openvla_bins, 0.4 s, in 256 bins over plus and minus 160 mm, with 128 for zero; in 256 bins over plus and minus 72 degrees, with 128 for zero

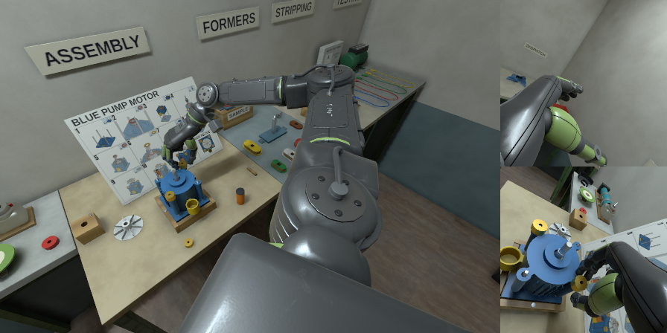R -204 -12 666, -6 72 69, -92 22 -31, 26, tips 15 27 124, 24 68 126, 6 67 125, -10 40 66, -22 39 59. L -516 160 -136, -75 -35 56, 66 -29 70, 96, tips 15 12 123, 21 -106 124, 4 -106 125, -13 -107 122, -28 -104 102. Base. Head -65 45. Camera 1428, 0 -70 -71

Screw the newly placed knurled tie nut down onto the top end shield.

127 128 129 128 73 72 70 128 128 128 128 128 128 128 128 128 128 128 128 128 128 128 127 128 129 128 128 128 255 128 128 128 128 128 128 128 128 128 128 128 128 128 128 128 128 128 128 128 128
